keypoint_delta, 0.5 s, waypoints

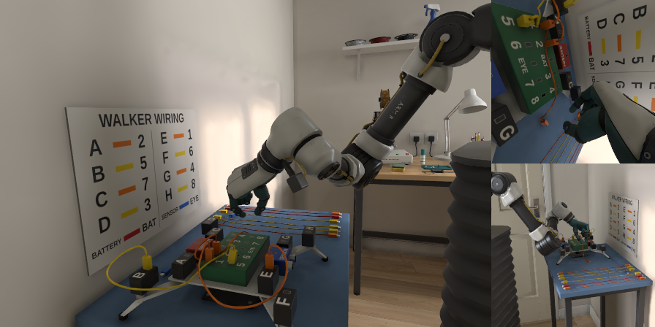R 1 213 622, 7 83 56, -99 11 -3, 9, tips 15 30 124, 15 64 125, 6 43 74, -10 40 66, -22 39 60. Base. Camera 324, -1 16 99, 100 4 0

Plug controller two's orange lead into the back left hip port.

R511546533494501499502500499t500500500i500500500m500500500r500500500l500500500 B500500500
